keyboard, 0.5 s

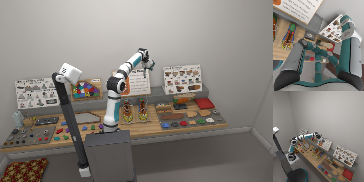R 89 684 1483, 26 80 54, 93 -5 -37, 1, tips 0 -8 132, 89 -29 145, 6 7 133, -6 6 133, -89 -29 145. Base. Camera 1203, -3 53 85, 100 5 0

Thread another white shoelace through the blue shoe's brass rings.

> r1 x1
